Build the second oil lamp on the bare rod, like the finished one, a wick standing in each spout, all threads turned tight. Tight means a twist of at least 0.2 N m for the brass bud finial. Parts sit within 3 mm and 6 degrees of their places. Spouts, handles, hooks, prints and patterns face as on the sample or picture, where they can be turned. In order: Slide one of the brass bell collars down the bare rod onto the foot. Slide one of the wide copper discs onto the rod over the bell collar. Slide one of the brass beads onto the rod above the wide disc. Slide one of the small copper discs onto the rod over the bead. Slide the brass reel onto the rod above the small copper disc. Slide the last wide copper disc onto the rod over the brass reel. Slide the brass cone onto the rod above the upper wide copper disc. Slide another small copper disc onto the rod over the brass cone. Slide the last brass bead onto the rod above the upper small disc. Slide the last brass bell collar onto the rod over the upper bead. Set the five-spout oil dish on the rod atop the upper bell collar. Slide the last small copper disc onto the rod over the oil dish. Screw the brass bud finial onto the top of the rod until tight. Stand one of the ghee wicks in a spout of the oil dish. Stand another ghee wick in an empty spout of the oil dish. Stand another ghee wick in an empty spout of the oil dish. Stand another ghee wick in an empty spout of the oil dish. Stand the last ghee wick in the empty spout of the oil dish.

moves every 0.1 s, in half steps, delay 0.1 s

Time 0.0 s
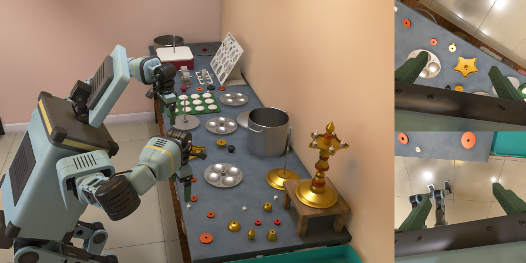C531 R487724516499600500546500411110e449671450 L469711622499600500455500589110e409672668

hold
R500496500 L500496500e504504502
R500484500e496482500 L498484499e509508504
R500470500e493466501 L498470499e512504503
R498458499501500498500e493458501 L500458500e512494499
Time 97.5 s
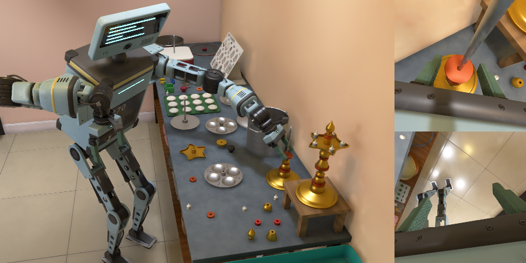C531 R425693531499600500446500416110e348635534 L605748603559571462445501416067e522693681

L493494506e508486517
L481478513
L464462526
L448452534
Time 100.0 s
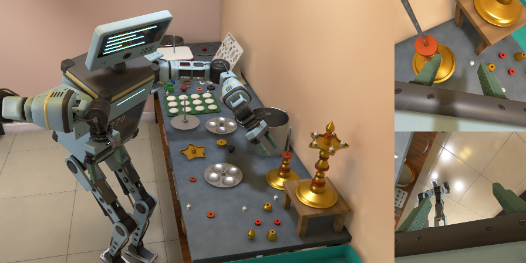C531 R428693501499600500446500416110e352635502 L584737589559571462445500416067e531684680

B531463499
B531463500
B532463500
B531463500
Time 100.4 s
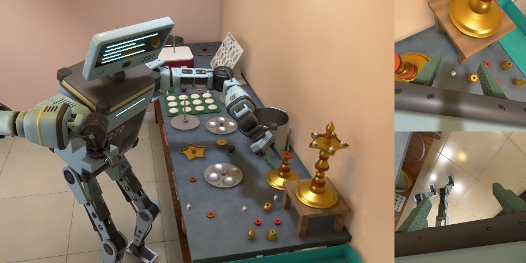C531 R431693480499600500446500416110e354635480 L587737567559571462445501416067e534684658

B530464499
B529465499
B528467500
B526469500
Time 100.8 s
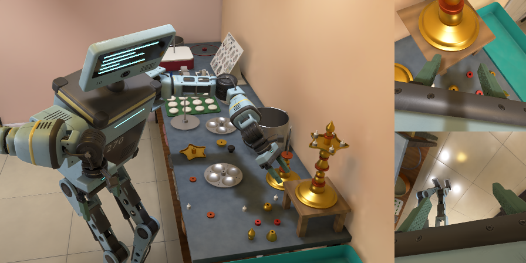C531 R433693461499600500445500416110e356635465 L589737548559571462445501416067e535684642

B524472499
B521475499
B518479500
B515482500
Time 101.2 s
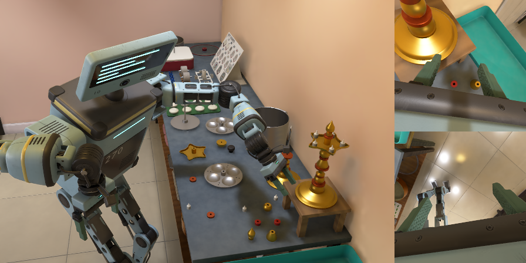C531 R435693445499600501445500416110e358635449 L591737531559571462445501416067e538684626

B512486500
B509490500
B505494500
hold
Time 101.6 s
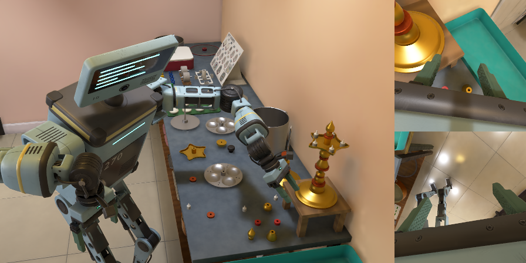C531 R436693436499600501445500416110e359635440 L592737523559571462445501416067e539684617

hold
hold
hold
hold
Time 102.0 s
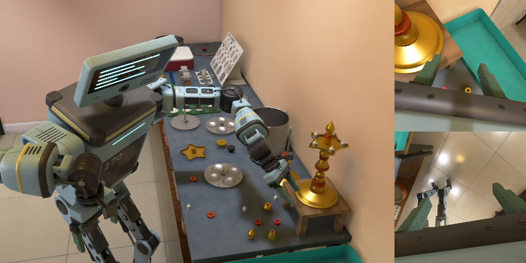C531 R436693436499600500445500416110e359635439 L592737523559571462445500416067e539684617

L491514496500508500493
L479532493498520499500
L467552490499530497500
L456566485499538497500
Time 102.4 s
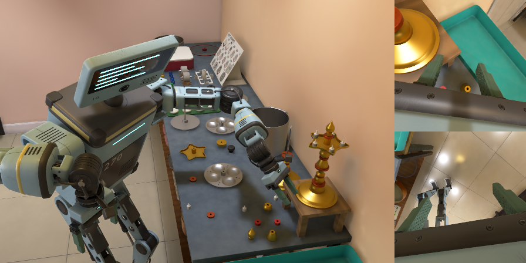C531 R436693436499600500445500416110e359635439 L589741521555571455437500422060e538687619

L451578483496544498500
L453586483496544498500e496530505
L464592488498534499500e497530492
L474586490498524499500e496534485
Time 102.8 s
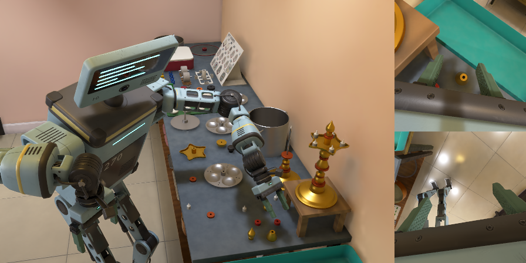C531 R436693436499600500445500416110e359635439 L580757518541569441418500443060e537692620

L482570496500516500500
L490544498500508500500
L496524500
hold
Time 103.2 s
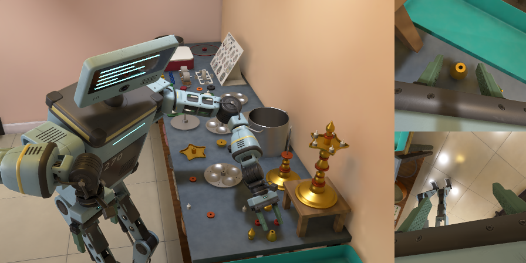C531 R436693436499600500445500416110e359635439 L575773517533569435411500454060e536699617

hold
hold
L501516492498500499500
L502532486
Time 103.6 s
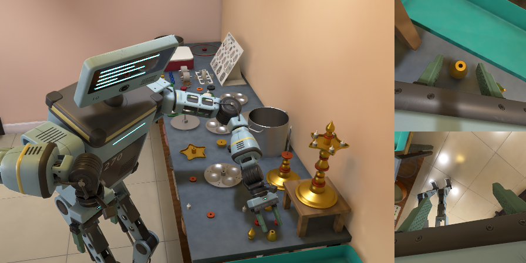C531 R436693436499600500445500416110e359635439 L576774516534568435411500454060e536700617

L501540487500502500500
L501536492
L501530498
L501518498
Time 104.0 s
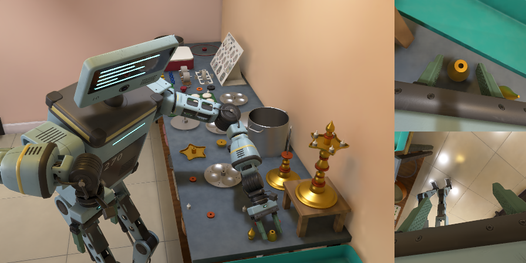C531 R436693436499600500445500416110e359635439 L576781514533568435411500455060e535704613

L500510500
L500504500
hold
hold
L500502500501500498460
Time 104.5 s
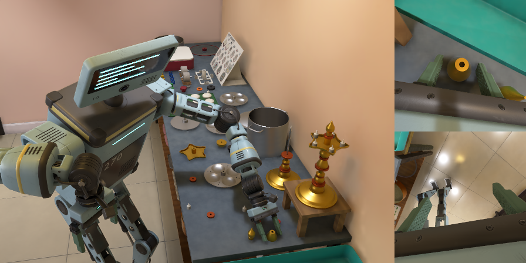C531 R436693436499600500445500416110e359635439 L576783514533568434411500455060e535706612

L500502500501500498460
L500502500500500500460
L504502502500498500460
L502498501500500500490
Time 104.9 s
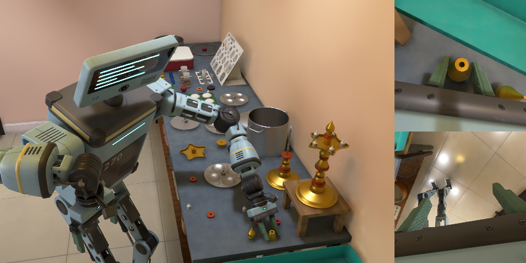C531 R436693436499600500445500416110e359635439 L576783514533568434411500455040e535707613

L500480500500500500490e507478503
L497456501500500500490e510466513
L482436512e506466536
L464434526
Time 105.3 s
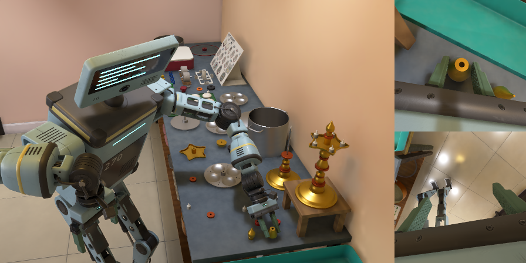C531 R436693436499600500445500416110e359635439 L574775515534568435411501455040e536701617

L458446545
L461456559
L476454575
L492448586499500502500e482454584
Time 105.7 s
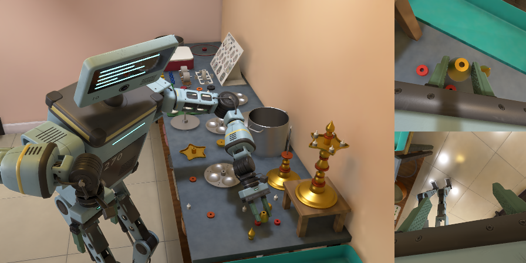C531 R436693436499600500445500416110e359635439 L567765526534568435411501455040e535698629

L507448593e479446582
L514448592e471452581
L518448591500500500500e463460578
L521446590e458462575
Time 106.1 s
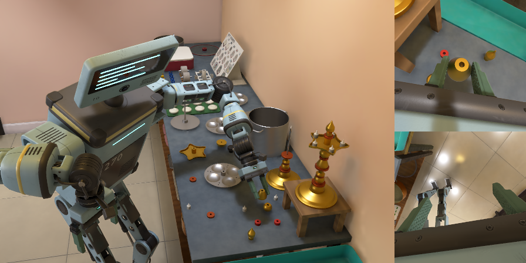C531 R436693436500600500445500416110e359635439 L569752548533568435411500455040e527686652

L522450593e453470571
L523450591e451478566
L523448591
L521450590
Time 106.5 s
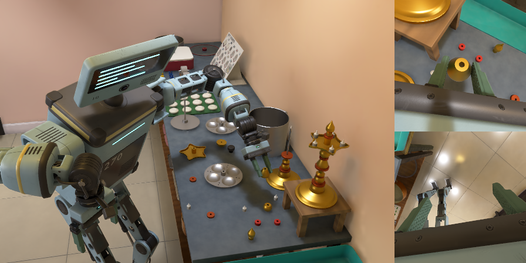C531 R436693436499600501445500416110e359635439 L574742568533568435411500455040e516681667

L523446591
L524450589
L526450588500498500500
L531450588
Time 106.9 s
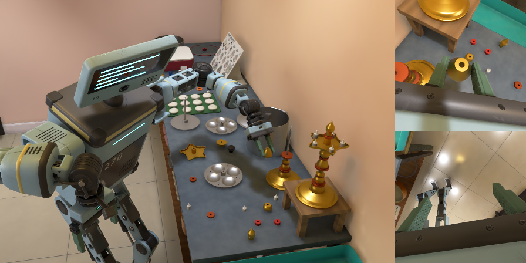C531 R436693436499600500445500416110e359635439 L579730588533568435411500455040e505682677

L538452587
L547454582
L561462571
L569470557
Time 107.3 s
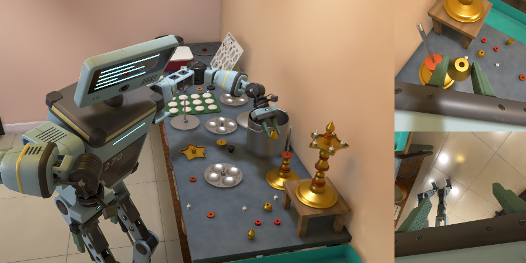C531 R436693436499600500445500416110e359635439 L589720606533568434411500455040e503681678

L559478539
L539486526
L518492513
hold
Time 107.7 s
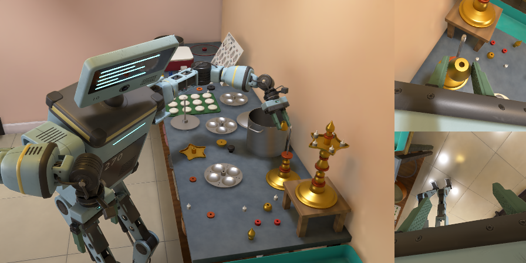C531 R436693436499600500445500416110e359635439 L599717612533568434411500455040e508680675

L500500500
L500500500
L500496500
L502482496
L503468493498500499500
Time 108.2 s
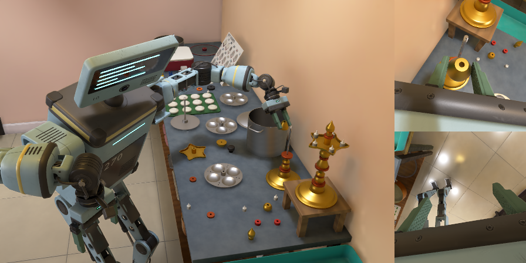C531 R436693436499600500445500416110e359635439 L599717612534568435411500455040e508680675

L506454487496500498500
L510450483495500498500
L515464472
L519482462497500497500
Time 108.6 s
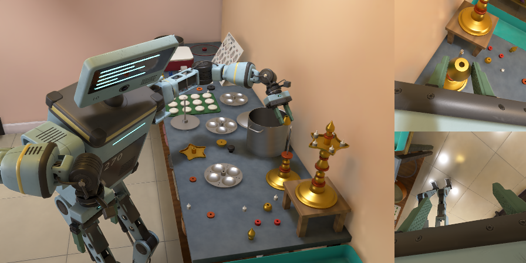C531 R436693436499600500445500416110e359635439 L600708610534566433411500455040e509679673

L518494464497500497500
L514500473
L506504487
L502506496
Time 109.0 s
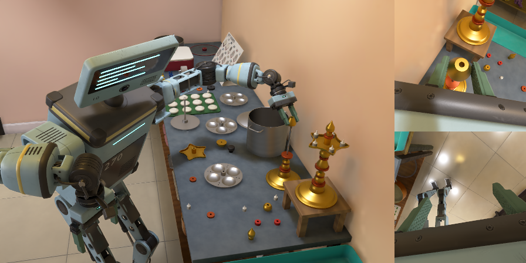C531 R436693436499600500445500416110e359635439 L604706603535564432411501455040e514678669

L499508502
L499510502
L499512502
L499512502
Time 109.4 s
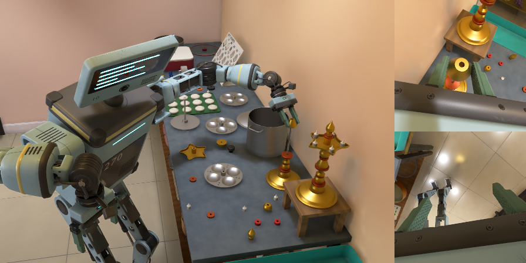C531 R436693436499600500445500416110e359635439 L604709602535564432411501455040e514678669

L498512504
L498510504
L498512504
L498512504
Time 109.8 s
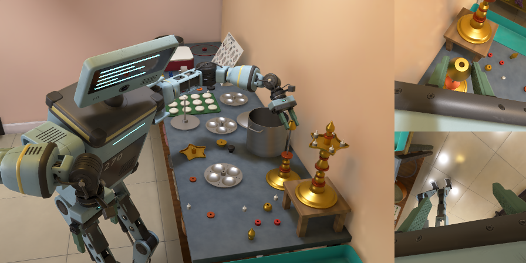C531 R436693436499600500445500416110e359635439 L604711602535564432411501455040e514679670

L498508504
hold
L498500504
hold
L498502504
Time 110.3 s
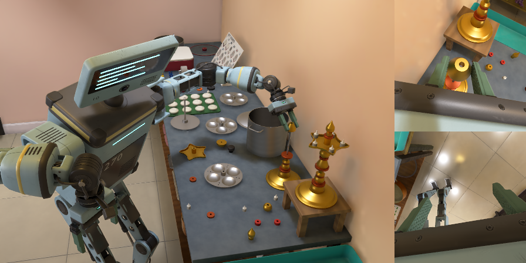C531 R436693436499600500445500416110e359635439 L604713602535564432411501455040e514679670

L499512502505500502500
L500524500508500506500
L503532499
L500538500502500501500
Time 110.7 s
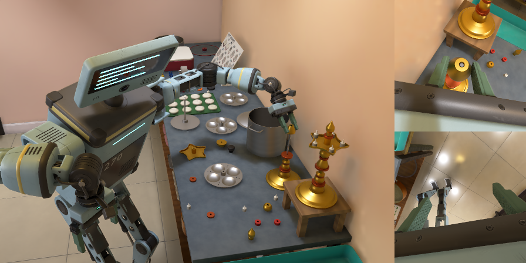C531 R436693436499600500445500416110e359635439 L604718602533568434411500455040e515679668

L500554500
L500572500
L500584500
L502584501
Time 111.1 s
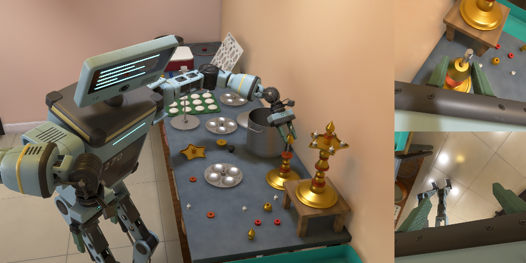C531 R436693436499600500445500416110e359635439 L604733602533568434411500455040e516682667

L501568503
L501550503
L502532501
L502520501502500501500
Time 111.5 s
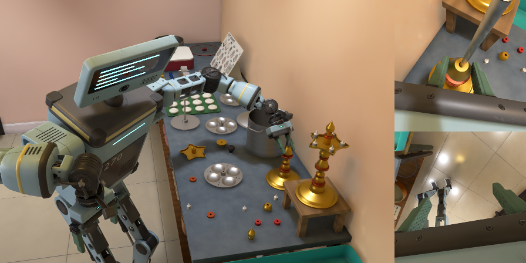C531 R436693436499600500445500416110e359635439 L604745602533568434411500455040e518685665

L502508501
hold
hold
L502500501500500500500
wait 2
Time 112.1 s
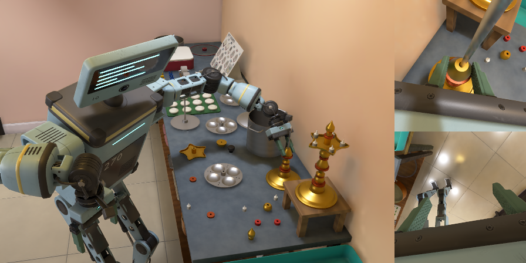C531 R436693436499600500445500416110e359635439 L604746602533568435411500455040e518685665

hold
L500500500
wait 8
L500500500500500500518
hold
hold
hold
